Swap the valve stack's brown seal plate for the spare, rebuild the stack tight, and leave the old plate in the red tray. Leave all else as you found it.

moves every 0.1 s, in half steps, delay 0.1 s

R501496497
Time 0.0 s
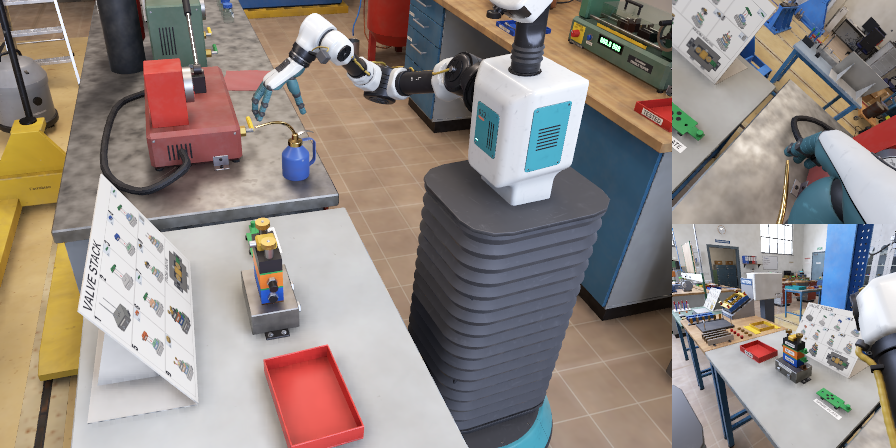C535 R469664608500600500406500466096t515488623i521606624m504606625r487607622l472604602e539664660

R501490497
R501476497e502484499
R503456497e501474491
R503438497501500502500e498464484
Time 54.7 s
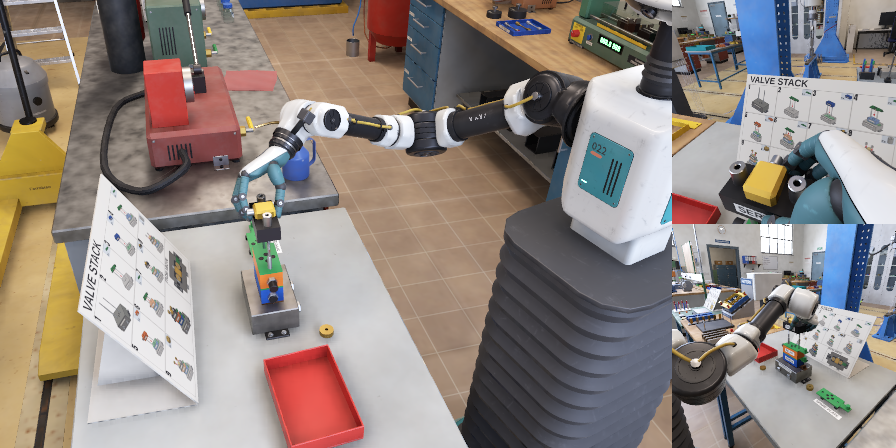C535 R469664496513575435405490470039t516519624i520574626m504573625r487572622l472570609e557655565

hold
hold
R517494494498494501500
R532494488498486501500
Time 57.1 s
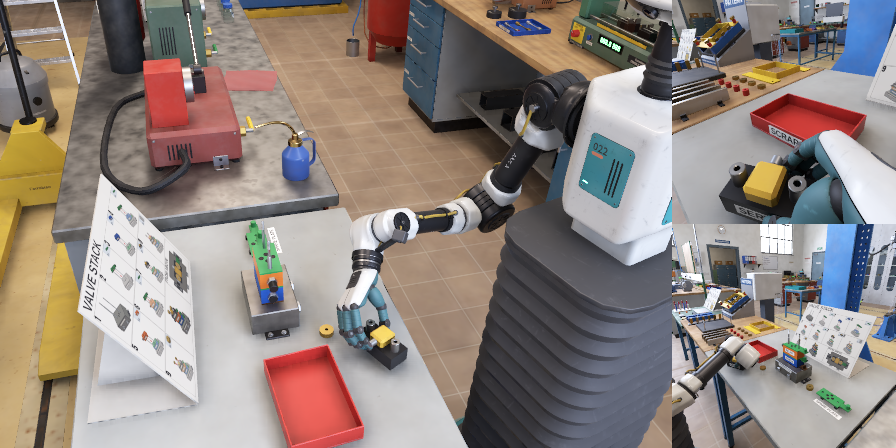C535 R526718461540574446427490432039t514519624i520574626m504573625r487572622l472570609e595690541

R502512499
hold
hold
R502504499501500497500t503541485i501476493m500487496r500494499
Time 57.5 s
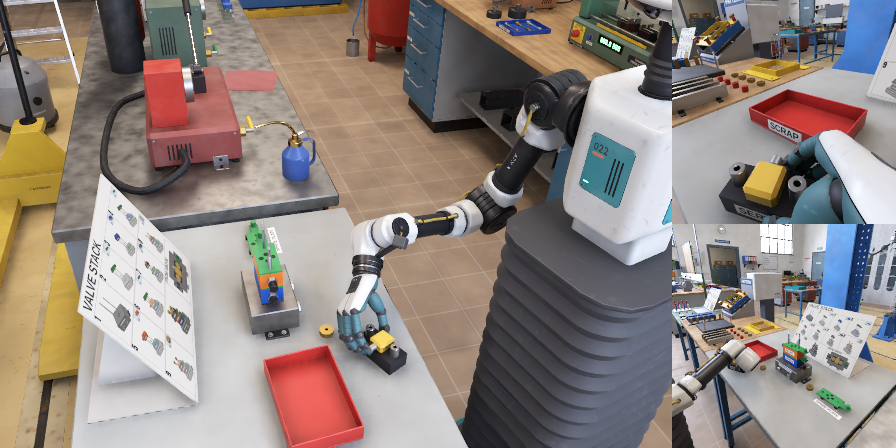C535 R526719461539575446427489433039t514519624i520574626m504573625r488572621l473570609e595690541

Rt501515497i500492499m500495499r500498500
Rt500499500i500501500m500501500r500501500l500501500
Rt500497500i499504500m500503500r500503500l500503500
Rt500496499i499505500m500505500r499506500l499506500
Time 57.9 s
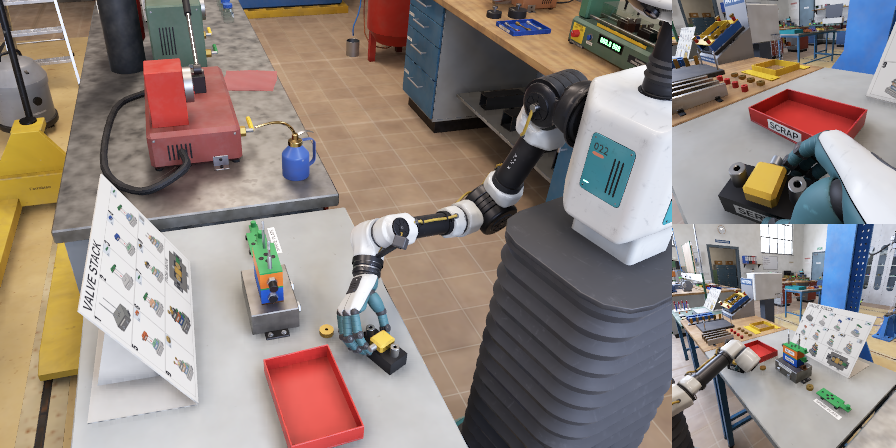C535 R526719461539575446427489433044t515516625i520576626m504574625r488573621l474570609e595690541

Rt500485498i500516499m500517499r499517500l497519500
R501502497t500486499i501518499m500515500r499521500l497521499
Rt500492500i501512500m500508500r499520500l498518497
Rt500500501i501500500r499515499l501507498
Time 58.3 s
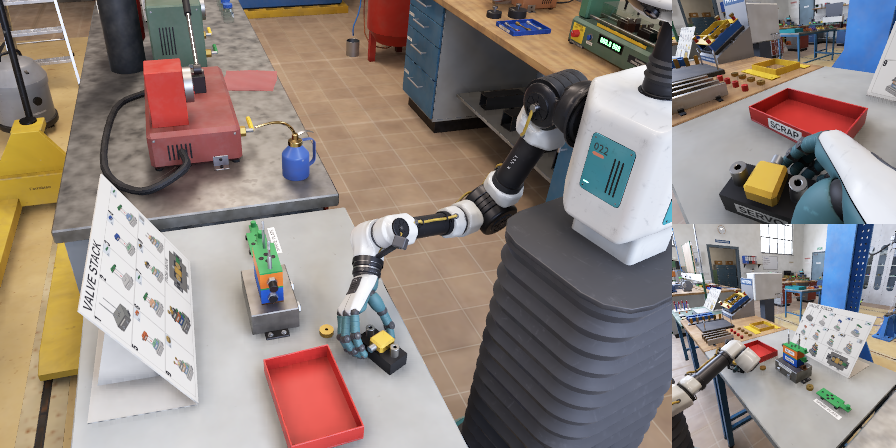C535 R526720461539574446427490433073t515503624i520593625m504590625r488592621l471593608e595690541

Ri501494500l502498500
R500496500r499504500l501498501
R495484508t500501500r500497501l500497501
R486468518r500491501
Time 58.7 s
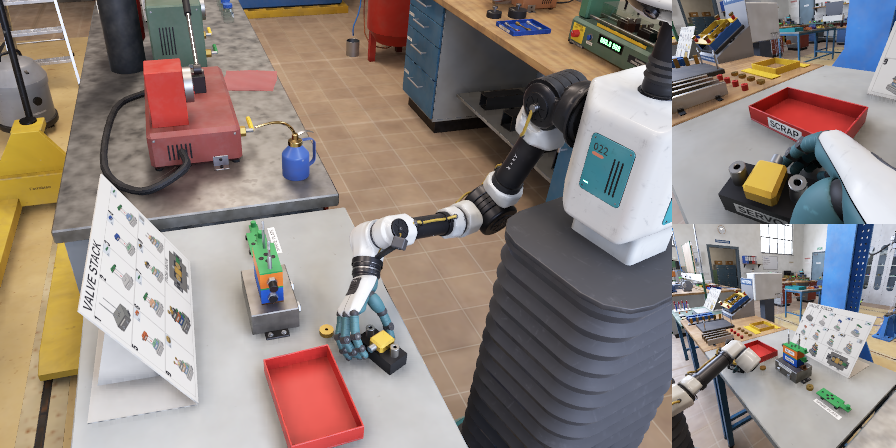C535 R526719462540574446427490433067t515505624i521587625m504588626r487600621l473591609e595690541

R475448531r501489501
R467432536r500491500
R457416538505502502500
R451404534510504503500
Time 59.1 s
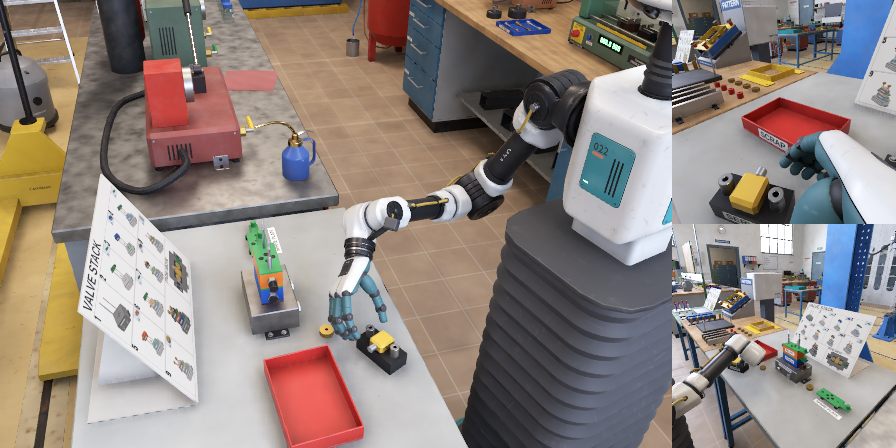C535 R520708468539575447427490433067t515506624i521587625m504588626r487588621l473590609e586684552

R447396529514504503500
R446392527514504503500
R446390527514504503500
R446390527514504503500
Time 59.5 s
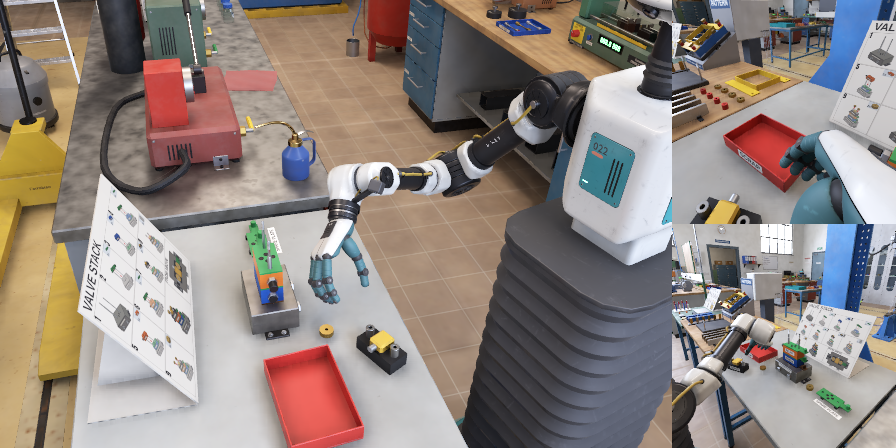C535 R509689474536580452425494434067t515506624i521587625m504588626r487588621l473590609e573674559

R445392529513504501500
R441396531513504501500
R436406539511506502500
R429418550508508503500
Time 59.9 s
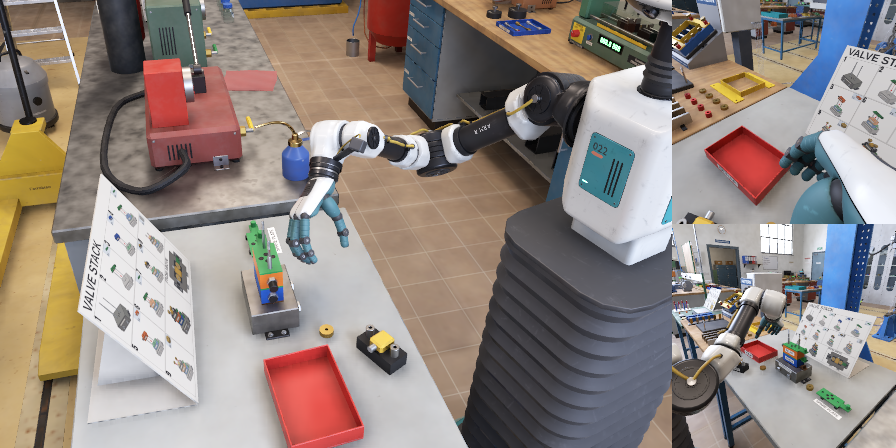C535 R498670481534584458423499436067t515506624i521587625m504588626r487588621l473590609e560663560

R422438566504508500500
R417456574500510500500
R417478579497512499500
R418498578494516502500
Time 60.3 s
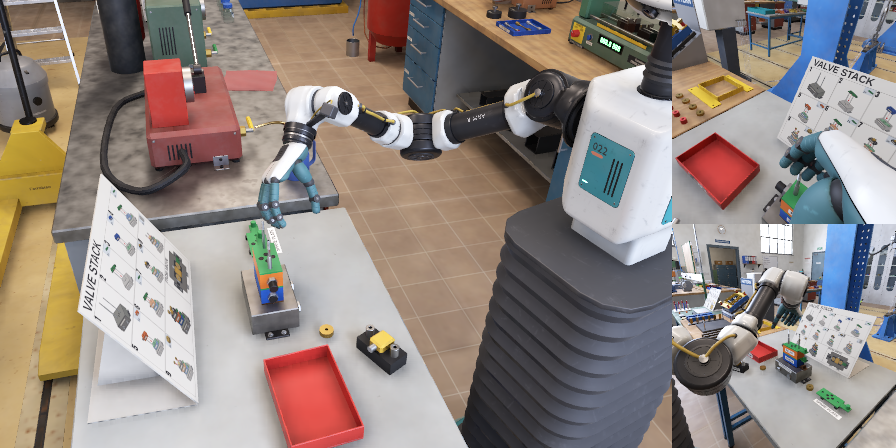C535 R482661494531585457419500441067t515506624i521587625m504588626r487588621l473590609e553653561

R430528569491524504500
R445552557487530505500
R461570543482534505500
R471578526483534506500
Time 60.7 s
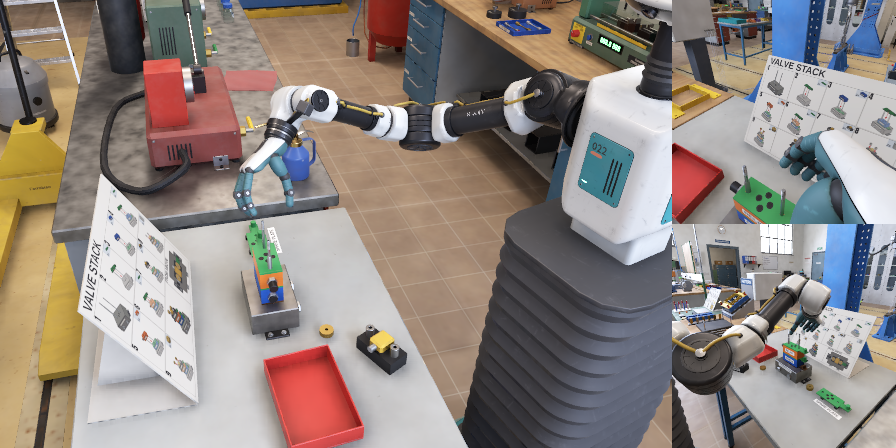C535 R470669505521581446410494456067t515506624i521587625m504588626r487588621l473590609e556651566

R485588493489524504500
R498594462
R508584443
R512570446
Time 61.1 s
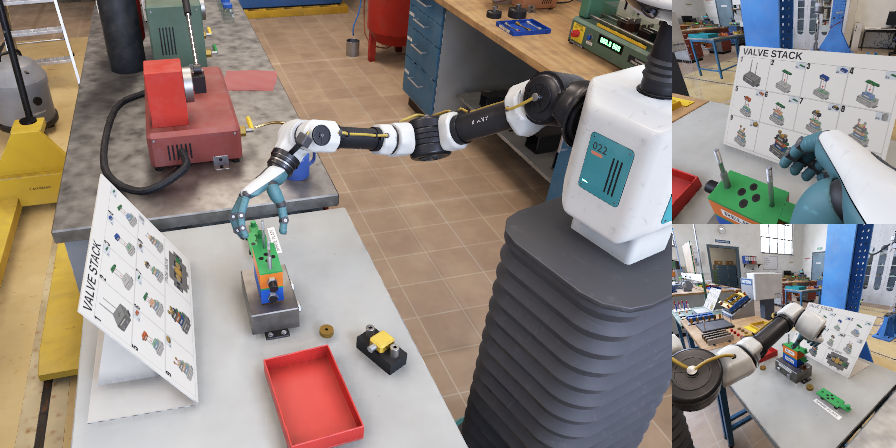C535 R468686501514579440406491466067t515506624i521587625m504588626r487588621l473590609e560661562

R512550457
R509536469
R506518483
hold
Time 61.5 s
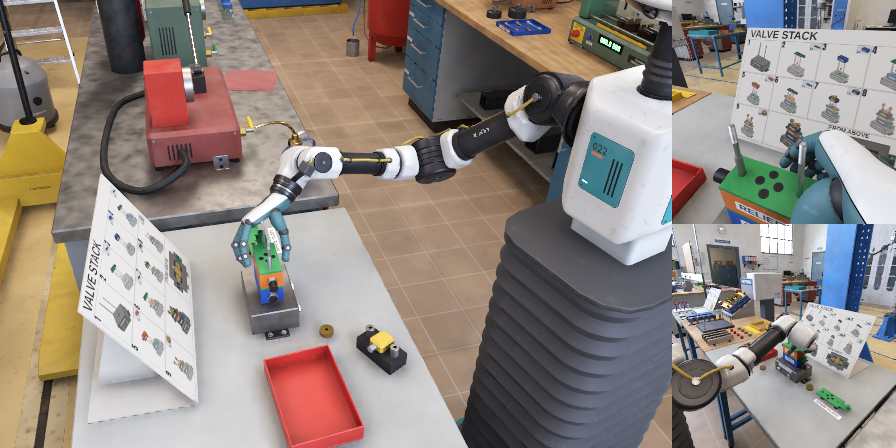C535 R469695495514579440406491466067t515506624i521587625m504588626r487588621l473590609e562668555

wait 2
Rt500505500i500494500m500495500r500495500l500495500
hold
Rt500505500i500494500m500495500r500495500l500495500
Rt500505500i500495500m500495500r500495500l500495500
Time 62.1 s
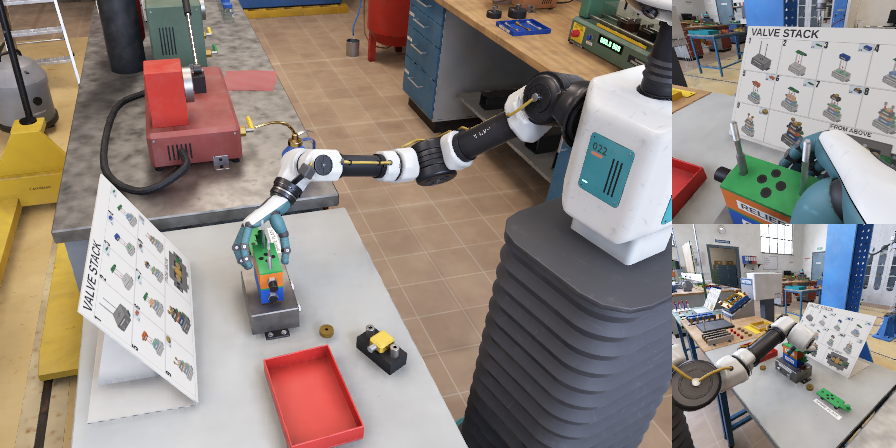C535 R469695495514579440406491466058t515510624i521582625m504584626r487583621l473585609e562668555

Rt500504500i500495500m500495500r500495500l500495500
Rt500504500i500495500m500495500r500495500l500495500
Rt500504500i500495500m500494500r500495500l500495500
Rt500504500i500495500m500494500r500495500l500495500
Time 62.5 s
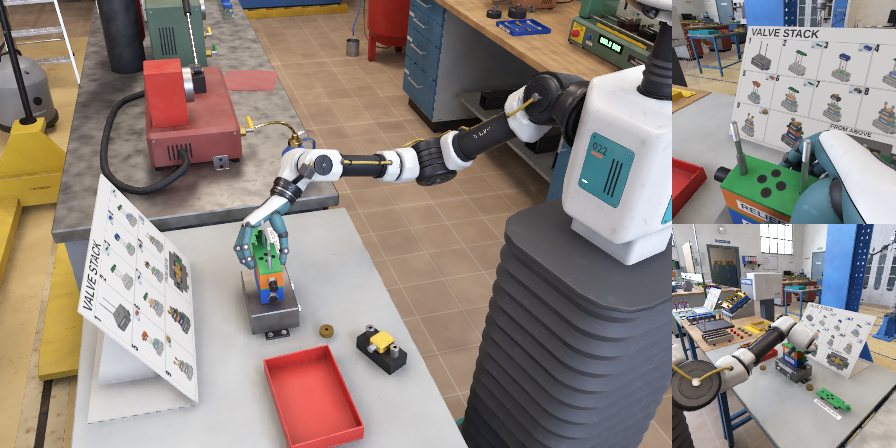C535 R469695495514579440406491466048t515514624i521577625m504578626r487578621l473579609e562668555

Rt500504500i500501500m500494500r500495500l500495500
Rt500499500i500501500m500494500r500495500l499495500
Rt501509499i500495499m500497499r500495500l499496500
Rt503530493i499483497m501492497
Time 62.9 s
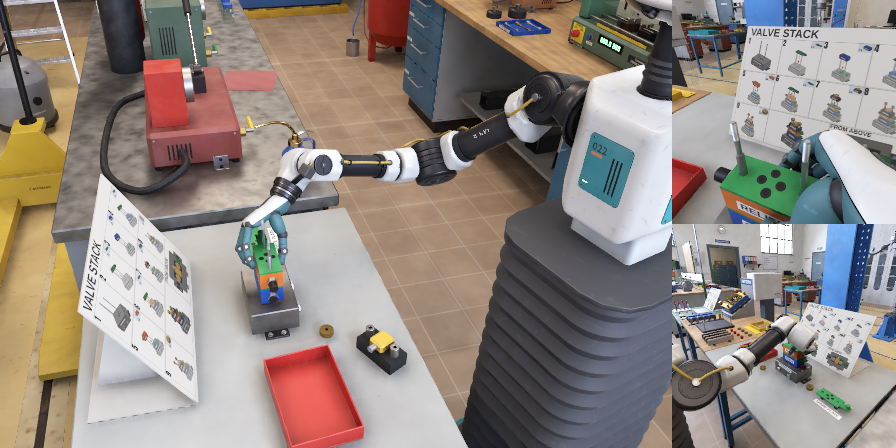C535 R469695495514579440406491466045t515515624i521577625m504573626r487572621l473573609e562668555

Rt505548481i499474493m501487495r501494499
Rt506552476i499471491m501485494r501492498
Rt506553475i499470490m500482494l500498500
Ri499469490l500497500
R502490499498500501500
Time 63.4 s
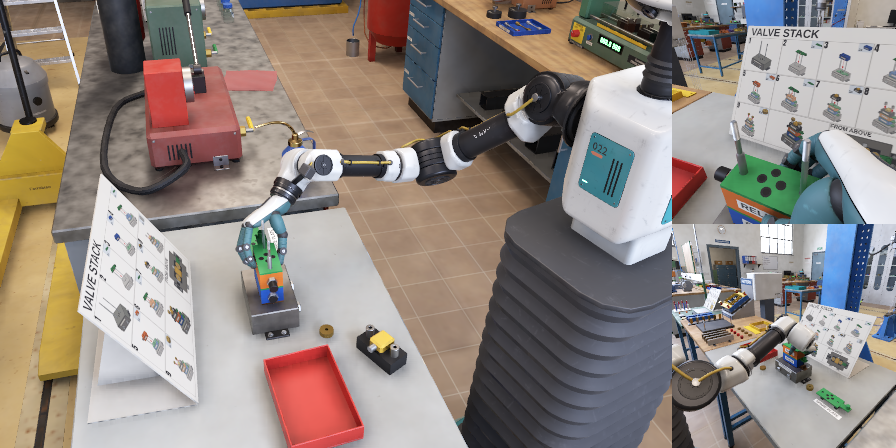C535 R469695495514579440407490466039t516519624i521574625m504573625r487571622l472571609e562668555

R502478499496498500500
R502458499t505552475l501497500
R502438499497498499500
R502422499
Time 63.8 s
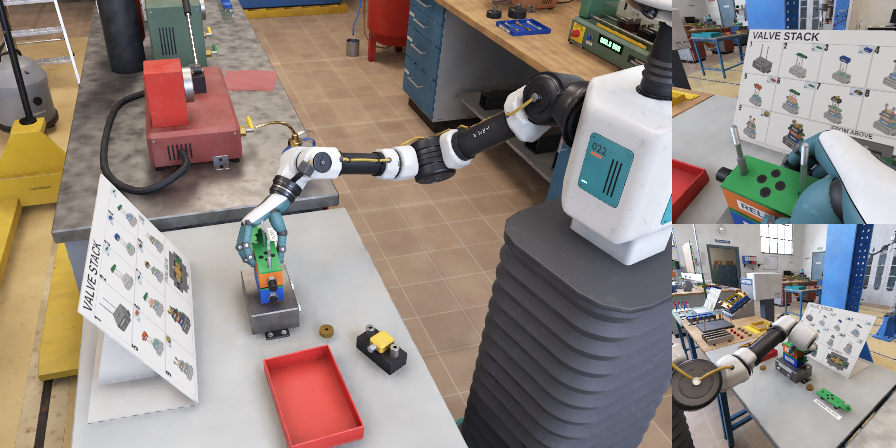C535 R469691495515578439407490465039t516519624i520574625m503572625r487570621l472569609e561666557

R502414499
R502404499
R503402501
R504412500
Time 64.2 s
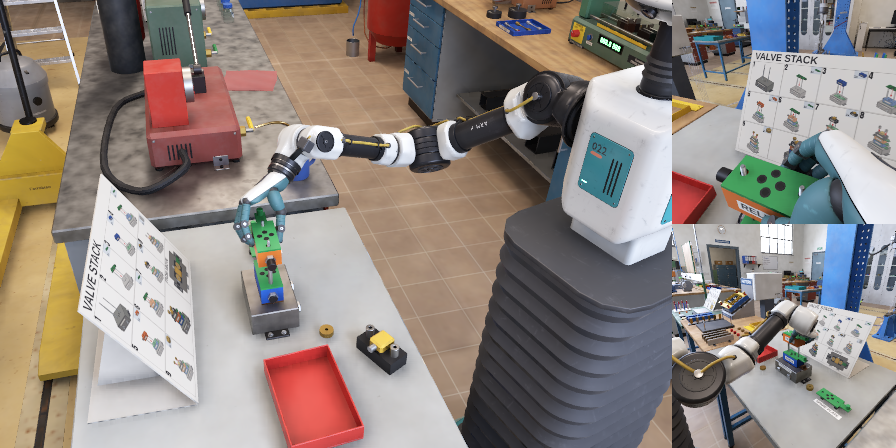C535 R469676495515577439407490465039t516519624i520574625m503572625r487570621l472568609e558660561

R504426500l500499500
R504448499
hold
hold
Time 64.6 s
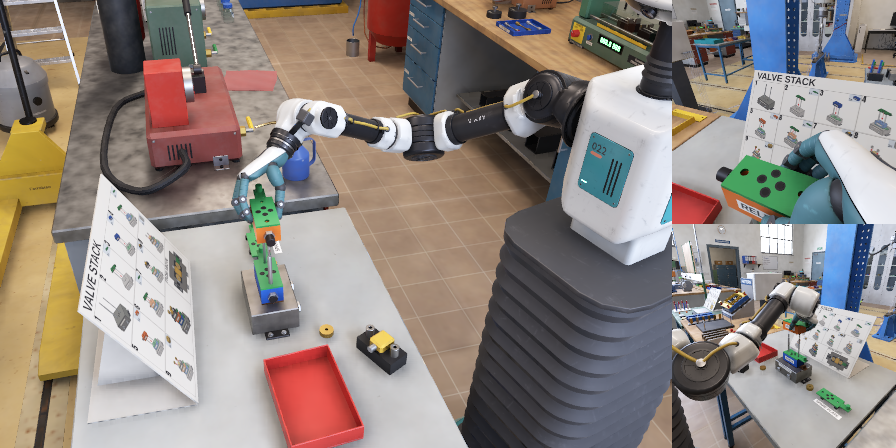C535 R469664495515577439407491465039t516519624i520574625m503572625r487570621l472568609e555656562

hold
R515494499498494501500
R531494497498486501500t504552475
R554494497498474501500
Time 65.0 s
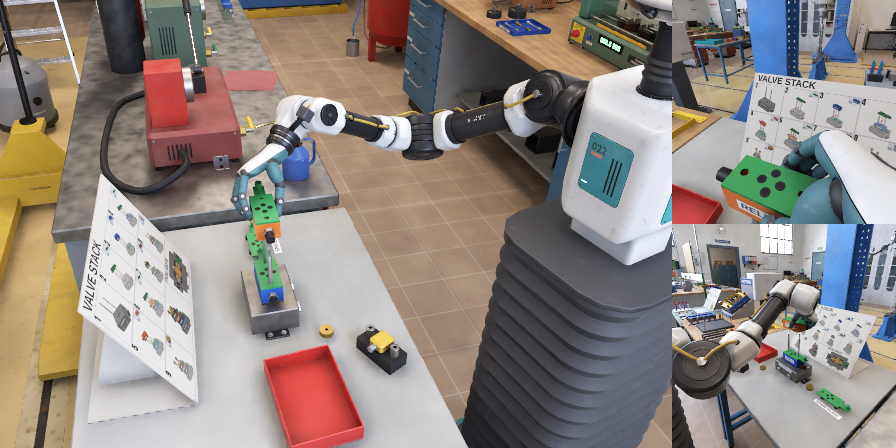C535 R470664495517577439408490463039t516519624i520574625m503572625r487570621l472568609e556655564

R569494495500468500500
R580494495500462500500
R585498493500460500500
R585512493497460499500
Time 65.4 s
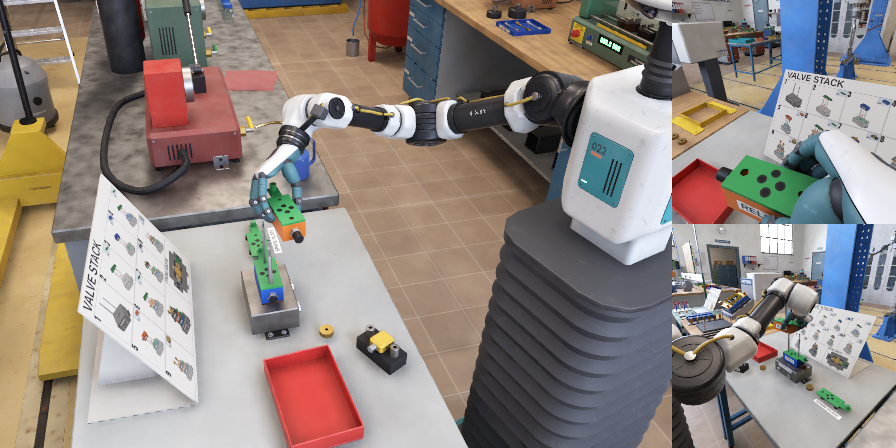C535 R483664494529577443417490445039t516519624i520574625m503572625r487570621l472568609e559648572

R581532495499464498500
R570564497499474498500t503552475m502483494l499500500
R560592501500482500500
R553610504500488500500
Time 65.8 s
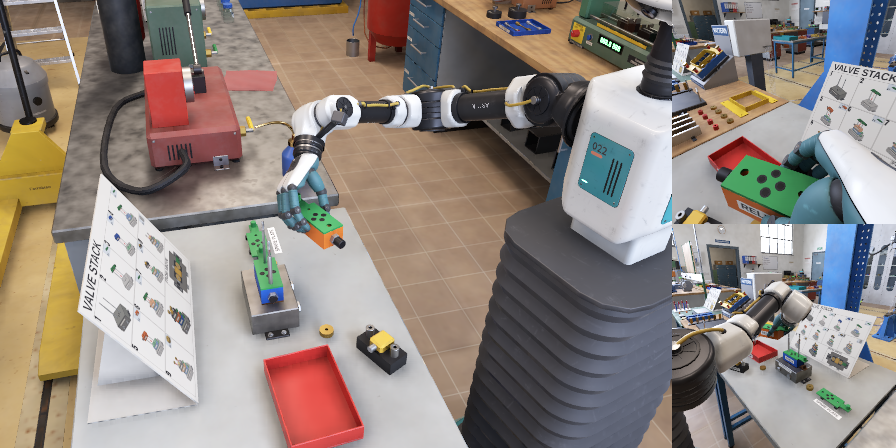C535 R497673494540577450430490429039t515519624i520574625m503572625r487570621l472569609e564646577

R548612503500490500500
R544614503500492500500
R537614501500494500500
R526610501500496500500
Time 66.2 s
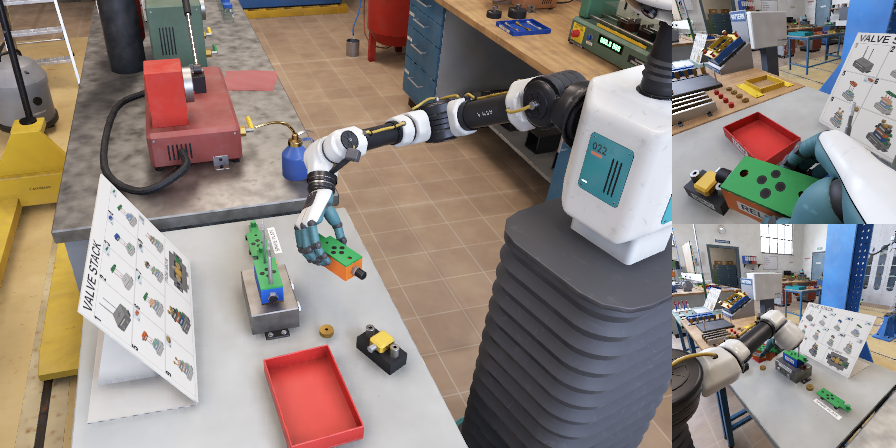C535 R506695494543577452435490425039t515519624i520574625m504572625r487570621l471569609e571657575

R515604499
R506586500l501499500
R504562499
R502540499
